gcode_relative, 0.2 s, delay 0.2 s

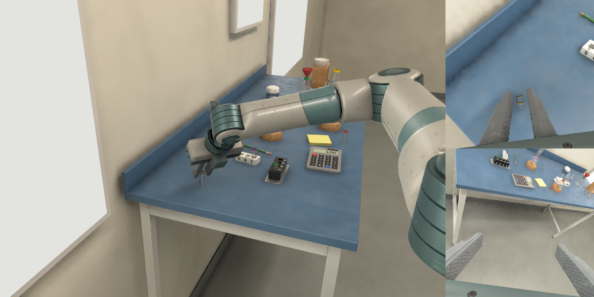R 531 -6 255, 43 65 -62, 90 -24 38, 128. L 455 788 45, 40 51 -76, 79 -61 1, 26. Base. Camera -304 317 517, 80 43 -41, 48 -88 1

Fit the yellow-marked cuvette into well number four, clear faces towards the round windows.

T2 G91 G1 X0.3 Y-0.5 Z0.5 A0.0 B0.0 C0.0 S8.0
